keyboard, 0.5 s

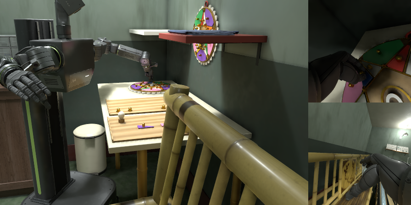R -262 178 609, 69 69 -20, 32 -54 -78, 81, tips 13 -10 103, 18 89 104, 3 90 105, -11 90 102, -24 88 86. L -25 395 1893, 0 100 -1, -23 -1 -97, 6, tips 13 -27 105, 20 -45 106, 6 -46 105, -8 -35 52, -18 -33 47. Base. Camera 437, 0 29 96, 100 -1 0

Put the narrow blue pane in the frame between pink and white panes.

L> f5 x6
